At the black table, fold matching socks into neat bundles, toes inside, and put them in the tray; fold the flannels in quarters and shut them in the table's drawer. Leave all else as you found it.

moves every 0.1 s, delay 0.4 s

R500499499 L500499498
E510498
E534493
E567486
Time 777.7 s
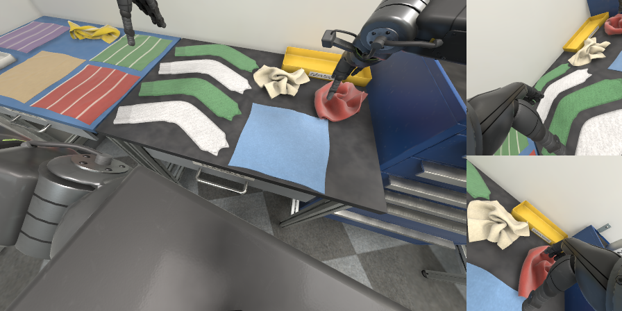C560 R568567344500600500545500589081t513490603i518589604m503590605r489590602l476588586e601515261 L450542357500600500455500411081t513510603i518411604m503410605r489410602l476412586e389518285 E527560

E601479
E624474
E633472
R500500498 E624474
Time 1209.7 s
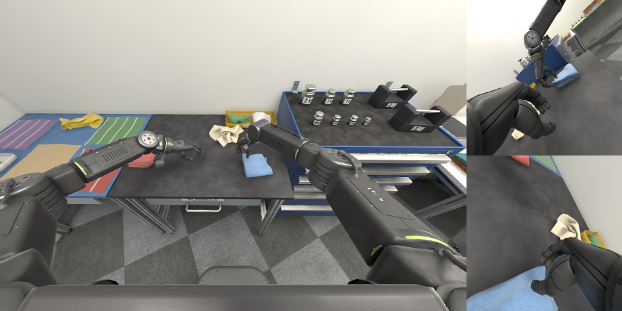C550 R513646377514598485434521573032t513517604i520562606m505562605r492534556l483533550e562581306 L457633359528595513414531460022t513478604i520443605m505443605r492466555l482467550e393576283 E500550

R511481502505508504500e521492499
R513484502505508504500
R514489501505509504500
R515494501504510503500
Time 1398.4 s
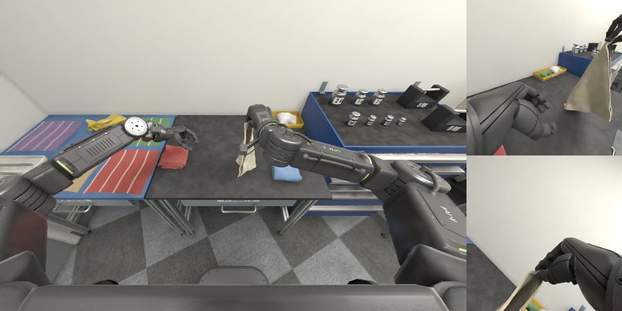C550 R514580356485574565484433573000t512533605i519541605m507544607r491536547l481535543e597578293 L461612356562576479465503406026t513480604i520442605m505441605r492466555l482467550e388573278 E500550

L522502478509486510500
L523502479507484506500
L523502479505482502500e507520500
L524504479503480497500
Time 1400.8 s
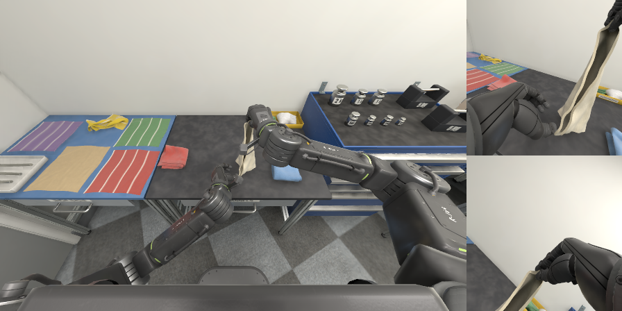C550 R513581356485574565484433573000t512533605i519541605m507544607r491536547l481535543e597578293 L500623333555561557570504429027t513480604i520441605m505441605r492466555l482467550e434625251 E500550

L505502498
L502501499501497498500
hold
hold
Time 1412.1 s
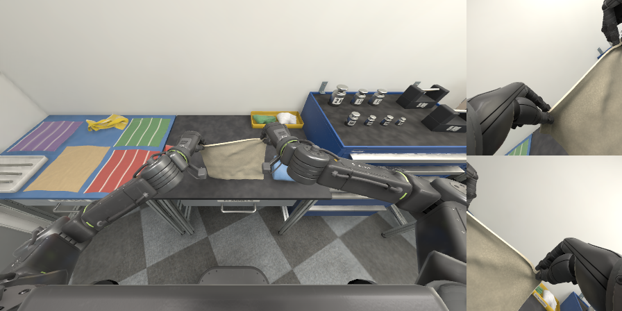C550 R525591344485581556479442578000t512533605i519541605m507544607r491536547l481535543e610577280 L473596343518581555489558419000t514467606i521457606m502460605r491464547l482465543e398600268 E500550

hold
hold
hold
L500499499
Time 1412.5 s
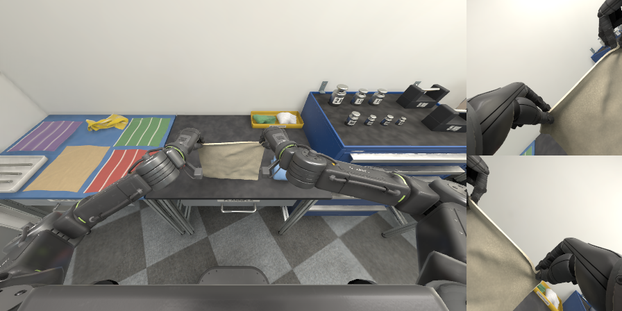C550 R525593343484582556478442579000t512533605i519541605m507544607r491536547l481535543e610578280 L472594343514582556480557421000t514467606i521457606m502460605r491464547l482465543e396597269 E500550

hold
hold
hold
hold
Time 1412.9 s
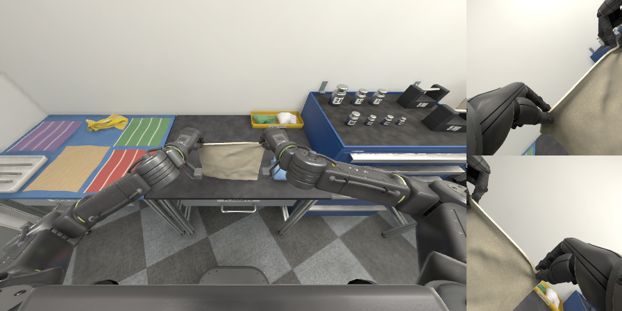C550 R525594343484582555478442579000t512533605i519541605m507544607r491536547l481535543e610578280 L472594343514582556480557421000t514467606i521457606m502460605r491464547l482465543e396597270 E500550

R500500499 L500500499
R500505499499500499500 L500504499499500500500
R500510500498500499500 L500510500
R500514502 L500514502498500501500
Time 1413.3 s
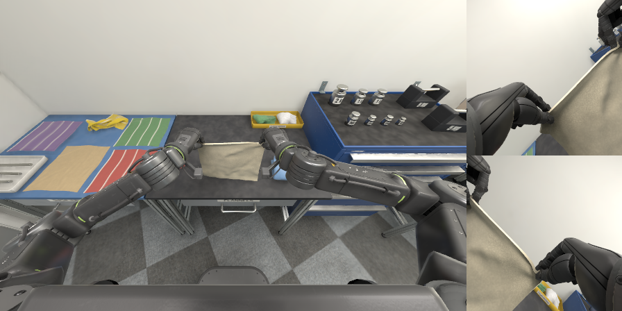C550 R525594343484582555478442579000t512533605i519541605m507544607r491536547l481535543e610578280 L472594343514582556480557421000t514467606i521457606m502460605r491464547l482465543e396597270 E500550

R500516505497500499500 L499517505497500501500e500500499
R500516508496500499500 L499517508496500501500
R500516511495500499500 L500516511495500501500
R500516516494500498500 L500515516494500502500
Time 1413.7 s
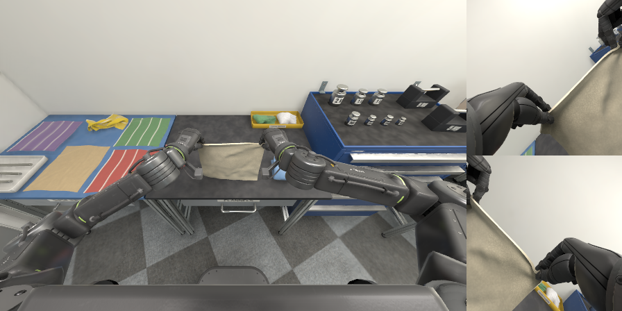C550 R525596343485583554478444580000t512533605i519541605m507544607r491536547l481535543e610579280 L472596343514582555480557420000t514467606i521457606m502460605r491464547l482465543e397598269 E500550

R500515520493500498500 L500514520493500502500
R500515523493500498500 L500515522493500502500
R500516523493500498500 L500516523493500501500
R500517523494500498500 L500517523494500501500
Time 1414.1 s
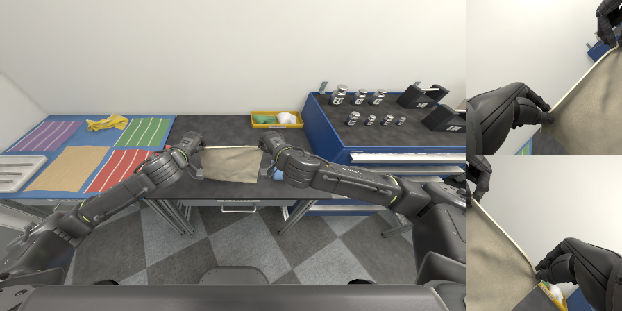C550 R525602347486586550477448582000t512533605i519541605m507544607r491536547l481535543e608580281 L472602347513586550479552417000t514467606i521457606m502460605r491464547l482465543e398598270 E500550

R500518522495500498500i498490496 L499518523495500501500
R500518522496500499500e489501511 L499519522496500502500
R500519522496500499500e488501511 L500520522496500501500
R500519521496500499500e488501511 L500520521496500501500
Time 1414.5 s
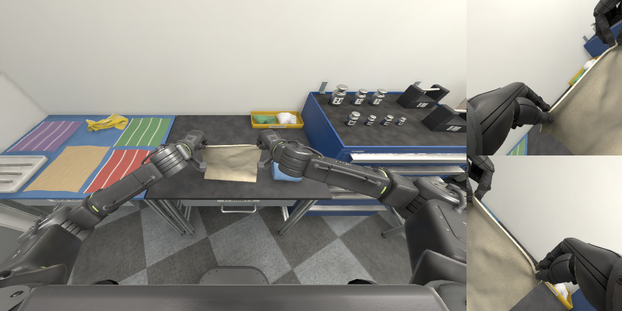C550 R525607354488589543476455586000t512533605i519541605m507544607r491536547l481535543e605580284 L472607353511589544478545414000t514467606i521457606m502460605r491464547l482465543e401598274 E500550

R500520520496500499500e487503510 L500519520496500501500
R500520519497500499500e488504509 L500519518497500501500
R500519518e488505508 L500519517497500501500
R500518516499501499500 L499518516
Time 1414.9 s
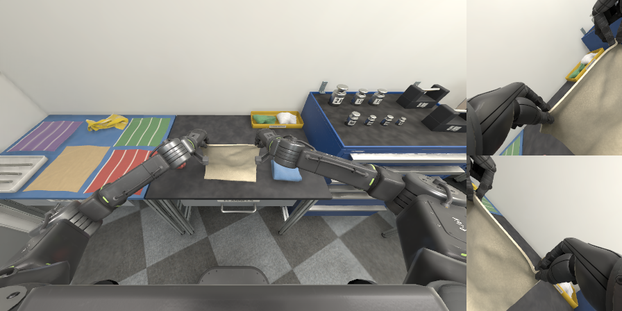C550 R525613361489592539475460588000t512533606i520540605m507544607r491536547l481535543e602581287 L472614361510591539478540411000t514467606i521457606m502460605r491464547l482465543e404598277 E500550

R500517515499500499500 L499518515
R500517513 L500517514499500500500
R500516512499500500500 L500516512
R500515510499500500500 L500514510499500501500
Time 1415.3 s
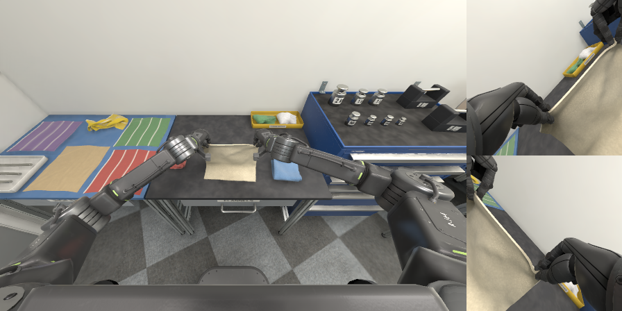C550 R525620368490593535475463590000t512533606i520540605m507544607r491536547l481535543e598582290 L472620367509593535477536410000t514467606i521457606m502460605r491464547l482465543e407599280 E500550

R500513509 L500513508
L499508505
R500504502 L500504503500500500500
hold
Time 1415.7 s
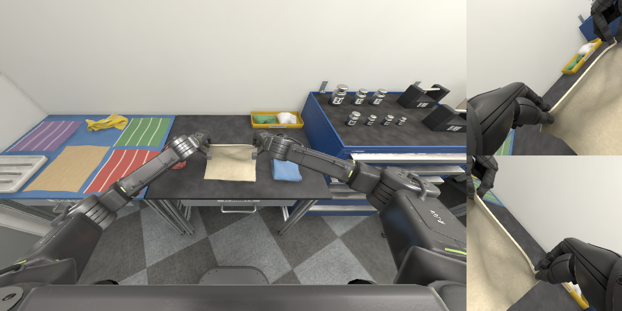C550 R525626372490594534475465590000t512533606i520540605m507544607r491536547l481535543e595584291 L472626372509594534477535409000t514467606i521457606m502460605r491464547l482465543e410599282 E500550

hold
hold
R500502495501501500500 L500502495501500500500
R500506490502501500500 L499506491502501499500
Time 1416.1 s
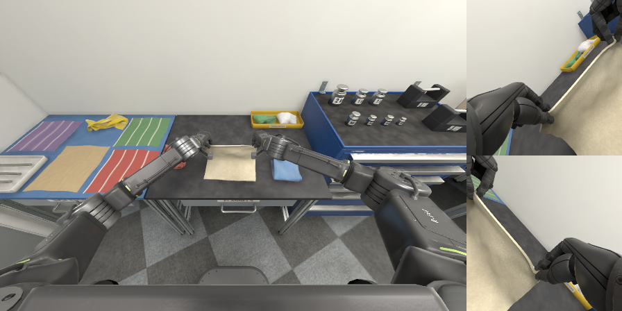C550 R525629374491594533475465590000t512533606i520540605m507544607r491536547l481535543e594585292 L472629374508594534477535409000t514467606i521457606m502460605r491464547l482465543e411600282 E500550

R501509485503501501500 L499510487503501499500
R501510482504501501500 L499512485505501499500
R501512479505501501500 L500514484505501499500e495509484
R501515478506501501500 L500516483506501498500
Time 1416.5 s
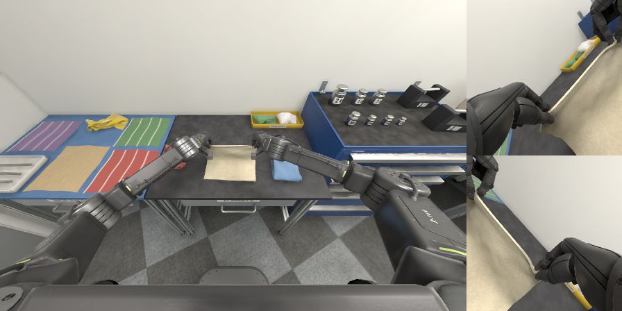C550 R525630373491593535475464590000t512533606i520540605m507544607r491536547l481535543e594585291 L472630372509593534477536410000t514467606i521457606m502460605r491464547l482465543e411600281 E500550

R501517477506501501500 L500517481506501498500
R500518475506501502500 L500518479506501498500
R500518474506501502500e504517481 L500519479506501498500
R500519474506501502500 L500519479506501498500
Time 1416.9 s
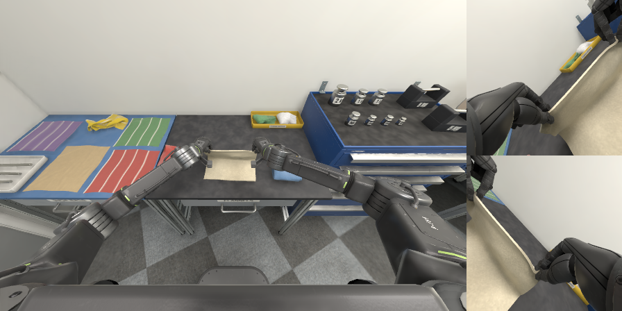C550 R525634367490591540477459588000t512533606i520540605m507544607r491536547l481535543e596590286 L472635368511591540476541412000t514467606i521457606m502460605r491464547l482465543e409604276 E500550

R501520475506501501500 L501520480506502498500
R500520477506501501500 L500520481506501498500
R500521480506501501500 L500521484506501498500
R500521482506501501500 L500521486505501499500
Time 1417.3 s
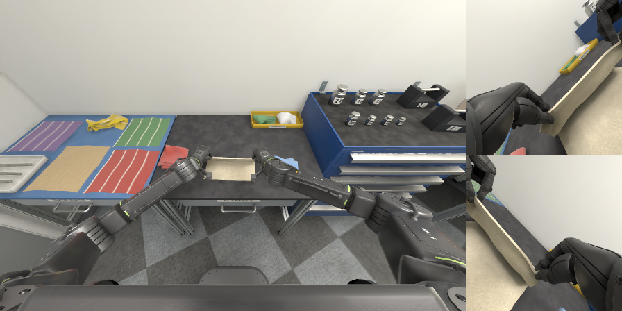C550 R525640359488588546479453586000t512533606i520540605m507544607r491536547l481535543e598596280 L472641362513588546476548415000t514467606i521457606m502460605r491464547l482465543e409609268 E500550

R500521485505501501500 L500521488505501499500
R500521487505501501500 L500519490504501499500
R500519490504501501500 L500518491504501499500
R500517491504501501500 L500515493503501499500
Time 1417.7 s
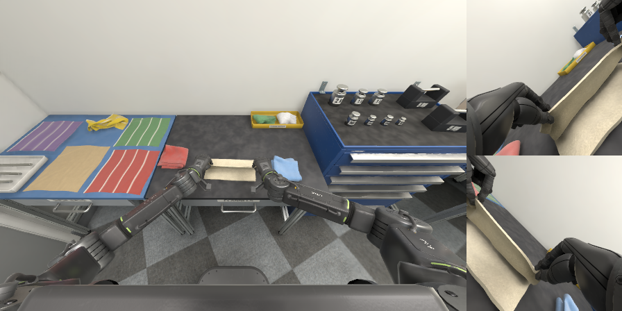C550 R525647353488585552480447582000t512533606i520540605m507544607r491536547l481535543e597602273 L472648357515585551476553419000t514467606i521457606m502460605r491464547l482465543e410614260 E500550

R500511494 L500510495
hold
L500501499501500500500
hold
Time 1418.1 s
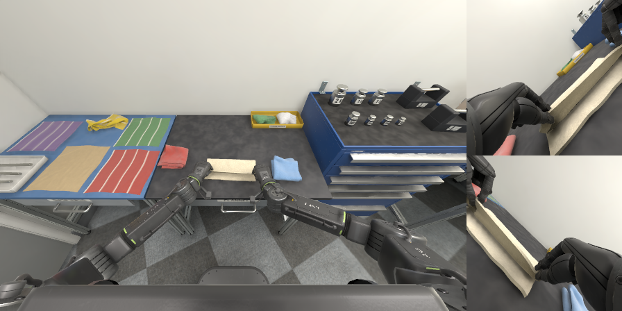C550 R525653350488582556482443580000t512533606i520540605m507544607r491536547l481535543e596606269 L472653355517582554476557421000t514467606i521457606m502460605r491464547l482465543e414618254 E500550

L500500499
hold
hold
R500499497t502517493i497493497m498492495r500500501 L500499497t500481493i497508497m502505497
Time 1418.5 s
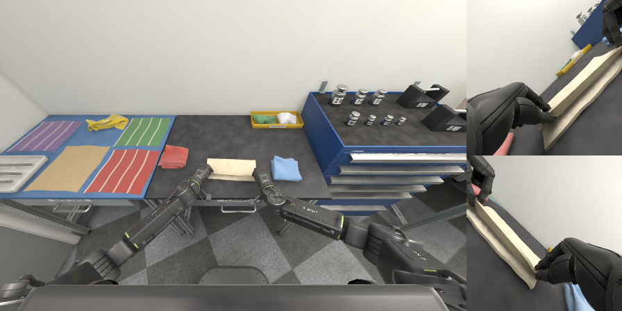C550 R525654350487582556482442580000t512533606i520540605m507544607r491536547l481535543e595607267 L473654354517582555476557422000t514467606i521457606m502460605r491464547l482465543e415619253 E500550

R501498496t501505497i500503500m499502498r500498502l501498502 L500498496t499494497i499498500m503496499r501502502l500500502
R501497495t501491499i501514501m499512499r500499505l500499504 L500497495t499509498i500488500m502486500r501502505l501503504
R501497495t501487499i500517501m499515499r500498507l500498504e503496501 L500497495t499514498i500484500m501482500l501502506
R501496495t501485499i500519499m499514499l500499503 L500496494t499516498i500483499m502482500
R500495494t500491500i499511499m499507500l500500501 L500496494t499510500i499491499m501490501r500500502l500500503
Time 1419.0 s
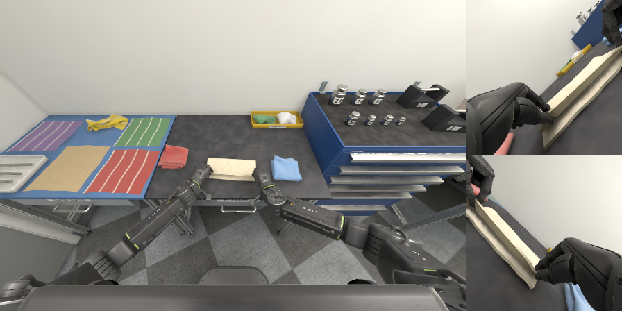C550 R525654349487582556482442580000t512532605i520540605m506544606r492535548l482535543e595607267 L473654354517582555476557422000t514467606i521457606m503459605r491465547l482465543e415619252 E500550

R500495491t500497500i500504499r500500502l501500501 L500495492t500503500m501497500
R500495488l501500501 L500494489r500500502
R501493486 L500492486t500499500i500501500m500501500e491497494
R502490483l500500501 L499491483r500500502
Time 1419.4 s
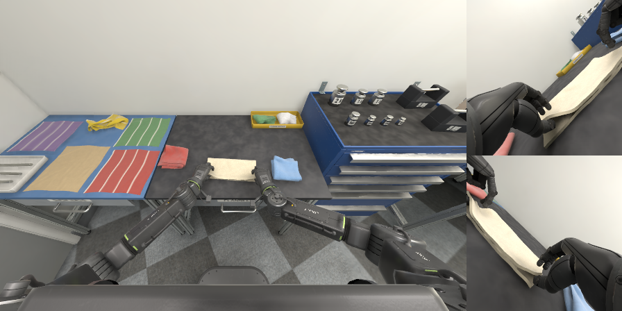C550 R525653348488582556482442580026t513520604i520558605m505559605r492533554l482533547e596606267 L472654353517582555476557422027t513480604i521440606m505441605r492466552l482467549e414619251 E500550

R502486481l500500502 L500487480
R502482479 L500482479
R502477480 L500476479
R502474481 L500473481
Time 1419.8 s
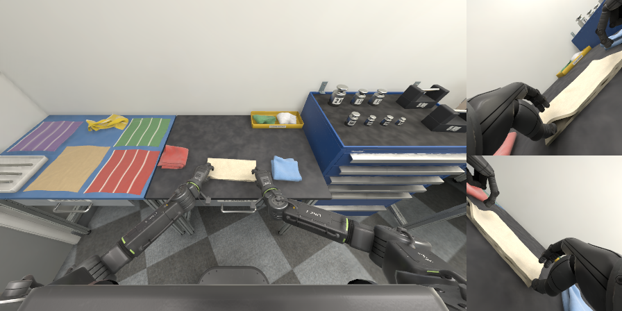C550 R526651344488582556482442580028t513519604i520560605m505560605r492533555l482533548e599606265 L472651349517582555476557422029t513481604i520440605m505440605r492466554l482467550e412618249 E500550

R502473485 L500473485
R501475489e510490501 L500476489
R500483493 L500483493
hold
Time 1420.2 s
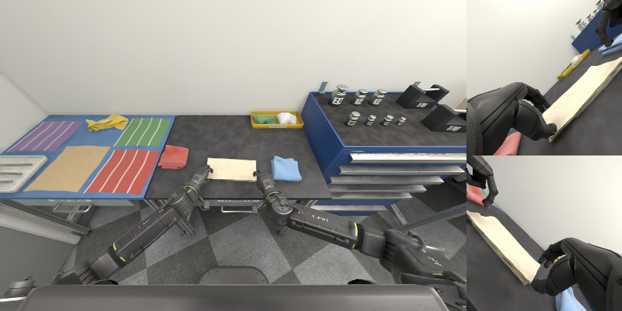C550 R526645338488582556482442580028t513519604i520560605m505560605r492533556l482533550e603604263 L472645342517582555476557422029t513481604i520440605m505440605r492466555l482467550e407616246 E500550

R500497498
hold
hold
hold
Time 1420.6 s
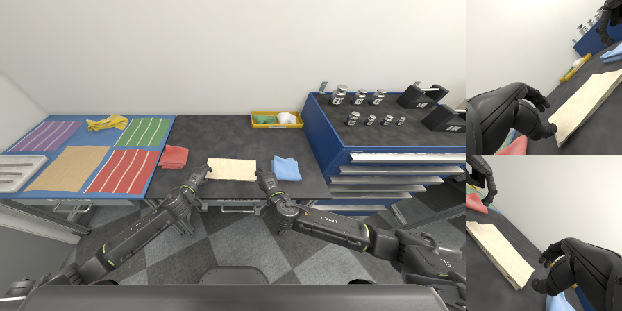C550 R527638335488582556482442580028t513519604i520560605m505560605r492533556l482533550e605601263 L472638340517582555476557422029t513481604i520440605m505440605r492466555l482467550e404614245 E500550

R498499503496499499500t500494500i500506500m500506500 L499500498t500506500i500494500m500494500
R497499508492498498500t500488500i500512500m500512500 L498499496t500511500i500488500m500489500
R495499512489498497500t500483500i500517500m500516500 L497499495t500514500i500486500m500487500
R494499514487497496500t500482500i500518500m500517499 L496499494t500510500
R492498515485497496500t500484500i500516500m500515500 L495500493
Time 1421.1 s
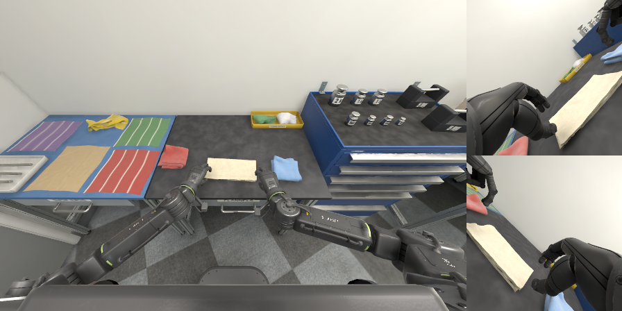C550 R526638335488583555482444581034t513516604i520562605m505563605r492533556l482533550e605601263 L472638339517582555476557422034t513484604i520438606m505437605r492466555l482467550e404614245 E500550

R491498516483496496500 L494500492i500499500
R489498517482496495500 L494500492
R488498517481495495500 L494500491
R487498518481494494500 L494499491
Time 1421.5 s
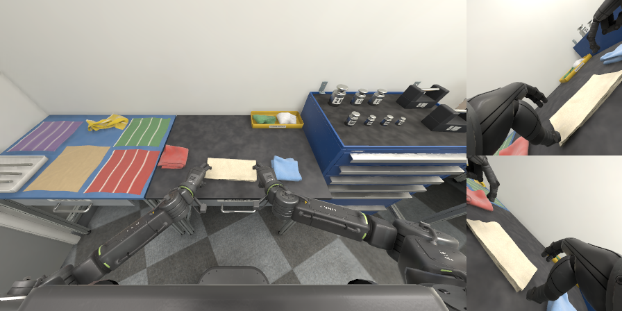C550 R525638339490589544478455587072t513497605i520582605m505581605r492533556l482533550e604598269 L471638338517582555476557422056t513495604i520426606m505426605r492466555l482467550e403613244 E500550

R486498518482492494500 L494499490
R484500518486487494500e483481532 L493499490
R482501518490482495500 L493499490
R480504518493478496500 L493500490
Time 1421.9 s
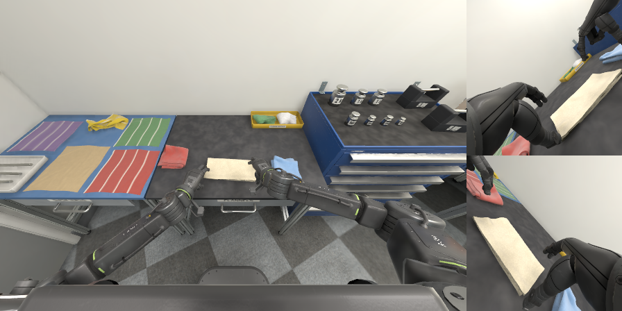C550 R521639345494598521470478593081t513493604i520587605m505586606r492533556l482533550e600594280 L469638335517582555476557422057t513496604i520426606m505426605r492466555l482467550e401612241 E500550

R478506518494477496500 L493500490e492494493
R477508517494476496500 L493500490
R476509516494476496500 L493500490
R477510516494476496500 L493500490
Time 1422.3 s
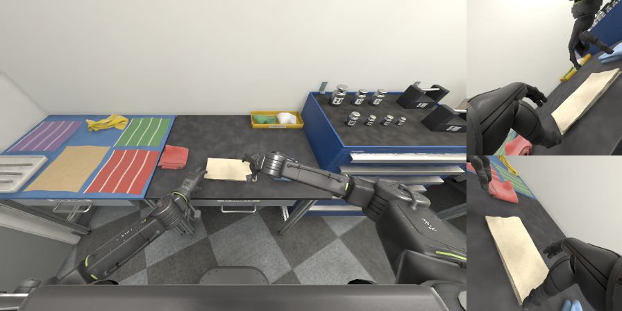C550 R515640351497600508451492587081t513493604i520587605m505586606r492533556l482533550e594589289 L467638332517582555476557422057t513496604i520426606m505426605r492466555l482467550e400611238 E500550

R479510515495477497500 L493500489
R482510513496477497500 L493500489
R484510511497477498500 L494500489
R486509509499478500500 L494499491
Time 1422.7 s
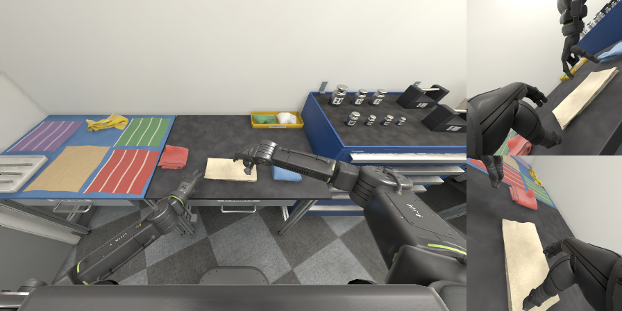C550 R507643356501600500429501571081t513493604i520587605m505586606r492533556l482533550e586584297 L465638329517582555476557422057t513496604i520426606m505426605r492466555l482467550e397609235 E500550

R488508508500479501500 L494500491
R491508507501480502500 L494499492
R493509506501480502500 L495500491
R494511504501482502500 L496499492
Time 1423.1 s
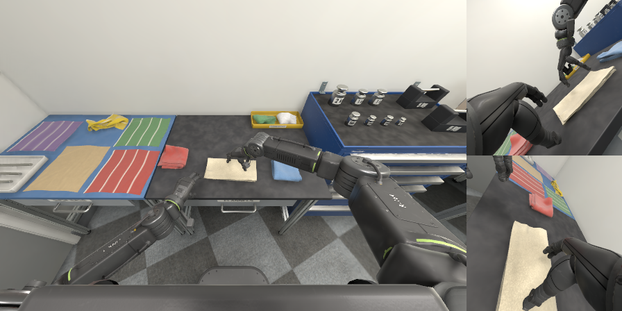C550 R502647360504600497414504550081t513493604i520587605m505586606r492533556l482533550e576583302 L462638326517582555476557422057t513496604i520426606m505426605r492466555l482467550e396607231 E500550

R495513502501483502500 L496500492
R496519501502485502500 L496499494
R497524499502487502500 L496500494
R498519499501491502500
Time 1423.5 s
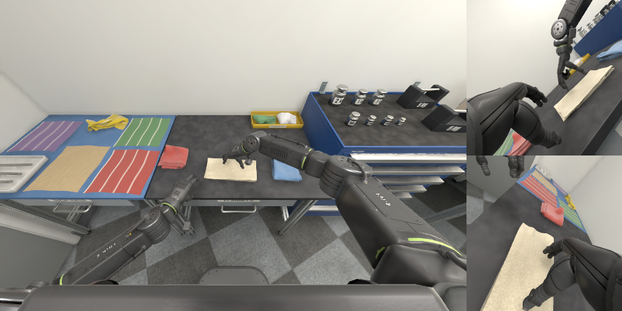C550 R499650362502600498405502530081t513493604i520587605m505586606r492533556l482533550e568585303 L461638323517582555476557422057t513496604i520426606m505426605r492466555l482467550e394606229 E500550

R500511498
R501503499
hold
hold
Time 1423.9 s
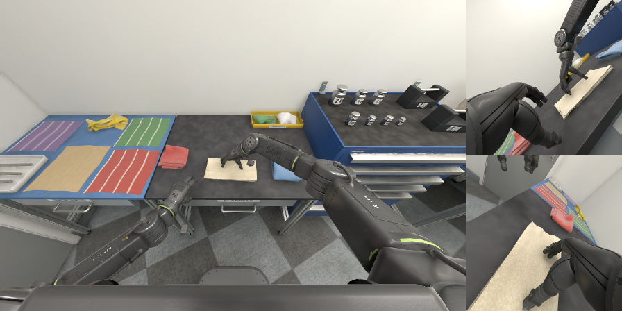C550 R498657362500600500401500517081t513493604i520587605m505586606r492533556l482533550e561589302 L459639322517582555476557422057t513496604i520426606m505426605r492466555l482467550e394605227 E500550

Ri499499500
Rm501501500
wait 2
L502499500
Rt499500500i500499501
hold
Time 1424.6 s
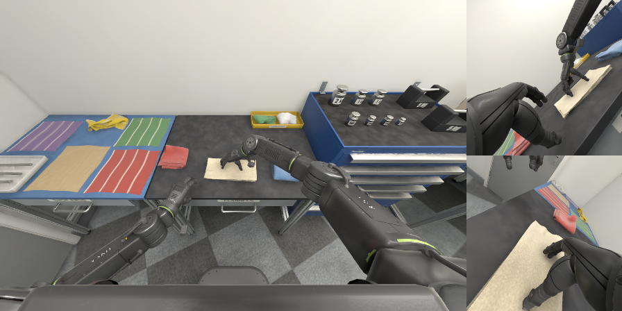C550 R498657362499600500401499516081t513493604i520586605m505586605r492533556l482533550e560590302 L459639322517582555476557422057t513496604i520426606m505426605r492466555l482467550e394605227 E500550

hold
Rm500500499
hold
R501500499500502499500t500497499i500503499m500503499
R501500499500505499500t500496499m500504500
R501500499500508500500i500503499
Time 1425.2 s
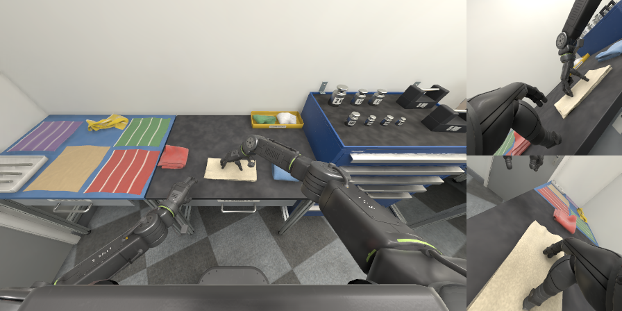C550 R498657362499600500401499516081t513493604i520586606m505586605r492533556l482533550e560590302 L460639322517582555476557422057t513496604i520426606m505426605r492466555l482467550e394605227 E500550

R500500499500511500500t500497499i500502499m500503501e509498500
R500500499500512500500i500502499
R500499499500513500500
R501500499500514500500
R501500499500516500500
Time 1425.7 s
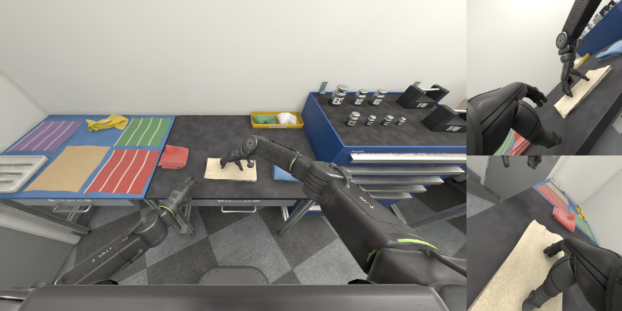C550 R498657362500600500402500522081t512490603i520588605m506589605r492533556l482533550e562590302 L460639322517582555476557422057t513496604i520426606m505426605r492466555l482467550e394605227 E500550

R501500498500517500500t500501500m500499500
R501500498500517500500i501504499m499499500
R501500499500518500500t501502501
R500500499501518500500m499498500
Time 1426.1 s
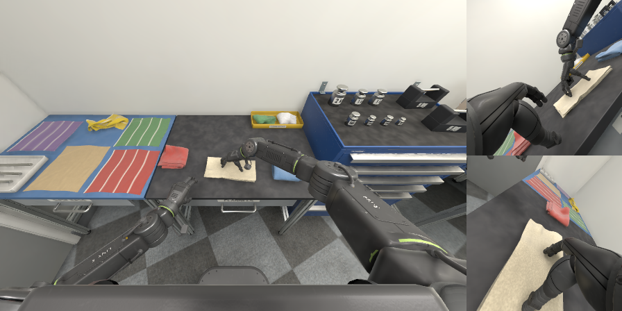C550 R498657363500600500407500536081t512488603i520587605m506591605r492533556l482533550e566589302 L460638322517582555476557422057t513496604i520426606m505426605r492466555l482467550e394605227 E500550

R500500499501519500500
R501500499500520500500e503499499
R501500498500520500500i500499500m499498500
R501500498500521500500i499498501
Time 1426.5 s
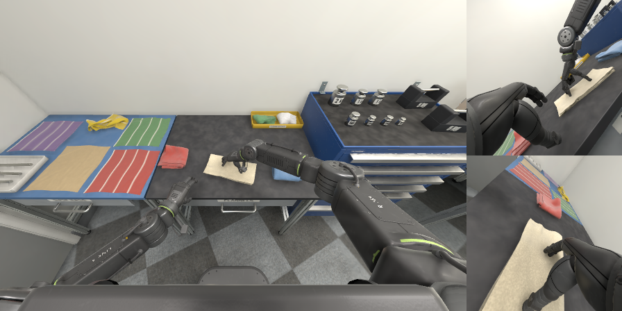C550 R498657362500600500417500556081t512490603i520590604m506590605r492533556l482533550e568588302 L460638322517582555476557422057t513496604i520426606m505426605r492466555l482467550e394605227 E500550

R500500498500521500500
R500500499500522500500
R500500499500522500500m500499501
R500499499500522500500t501500500i500499500
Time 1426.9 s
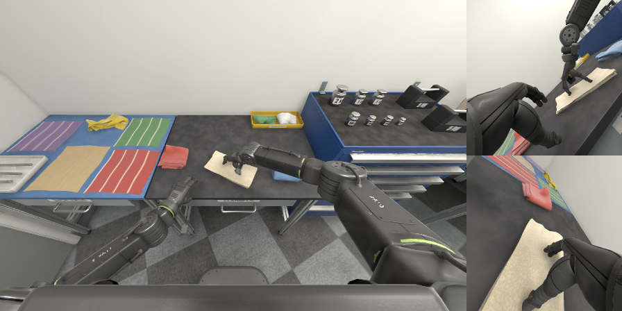C550 R498657362500600500429500571081t512490604i520590604m505589605r492533556l482533550e570588301 L460639322517582555476557422057t513496604i520426606m505426605r492466555l482467550e394605227 E500550

R501500498500521500500
R501500497500521500500
R501501497500520500500
R501500496500520500500e491506498
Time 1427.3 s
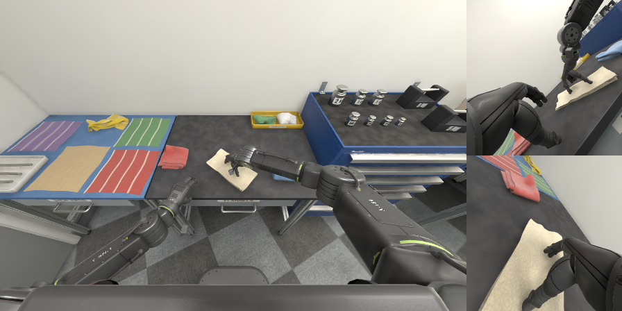C550 R498657362500600500451500587081t513490604i520588605m505589605r492533556l482533550e569592300 L460639322517582555476557422057t513496604i520426606m505426605r492466555l482467550e394605227 E500550

R501500496500519500500
R501500496500519500500
R501500496500518500500m499500500
R501500496500518500500
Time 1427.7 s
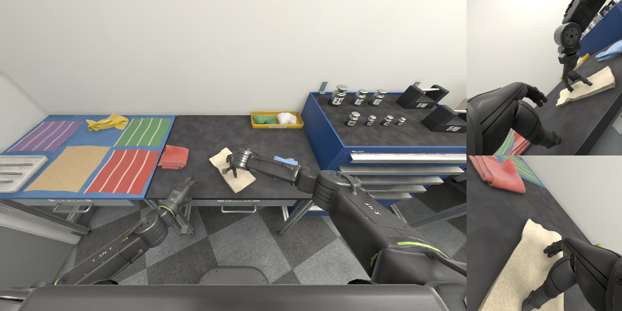C550 R498657362500600500472500596081t513490603i520588604m505588606r492533556l482533550e567595298 L460639322517582555476557422057t513496604i520426606m505426605r492466555l482467550e394605227 E500550

R501500495500517500500
R501500494500516500500
R501500493500515500500t500500499m500500499
R501500492500514499500
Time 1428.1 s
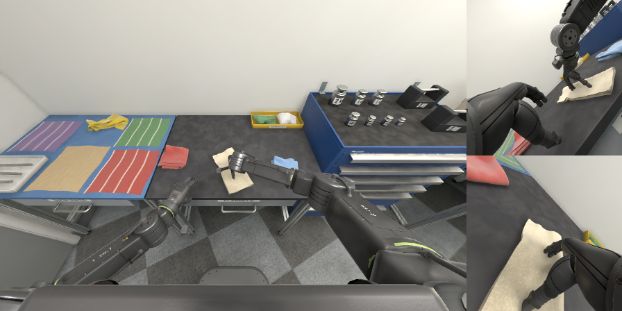C550 R499657361500600500490500600081t513490603i520588604m505589605r492533556l482533550e564597297 L460639322517582555476557422057t513496604i520426606m505426605r492466555l482467550e394605227 E500550

R501500491500513499500
R501500491500511500500t500501500m500500501
R501500492500509500500
Rt501502500
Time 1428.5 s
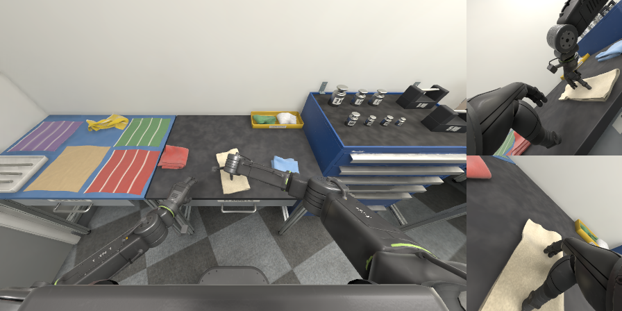C550 R499657359500600501510500599081t513491603i520588604m505589605r492533556l482533550e561599296 L460639322517582555476557422057t513496604i520426606m505426605r492466555l482467550e394605227 E500550

Rt501503500m500498500
Rm500498500
Rt501502501
hold
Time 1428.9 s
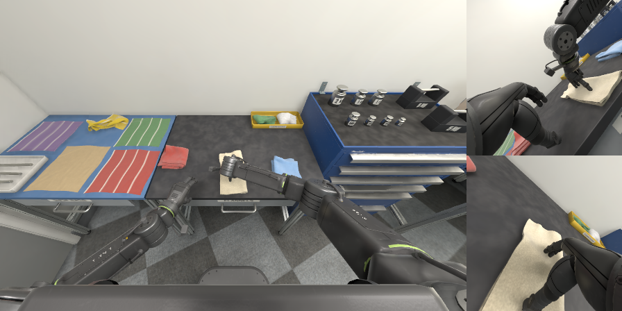C550 R499657357500600501521499598081t513492603i520588604m505590605r492533556l482533550e559600295 L460639322517582555476557422057t513496604i520426606m505426605r492466555l482467550e394605227 E500550

hold
hold
hold
hold
